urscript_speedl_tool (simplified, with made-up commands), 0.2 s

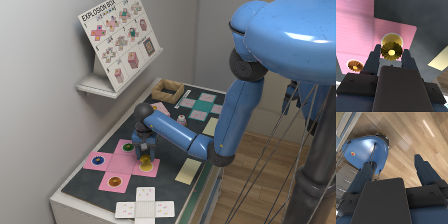R 608 915 1330, 0 100 0, 84 0 54, 94. L -82 946 1017, 0 100 1, 99 0 -16, 47. Base. Camera 1881, 1 58 82, 100 -1 0

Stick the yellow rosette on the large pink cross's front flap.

right: speedl(in_tool([0.000, 0.000, 0.000, 0.00, 0.00, 0.00]), a=5)
right: rq_move(0)
left: speedl(in_tool([-0.005, 0.002, 0.065, 0.00, 0.00, -0.02]), a=5)
left: rq_move(135)
set_base([0.000, 0.000, 0.00])
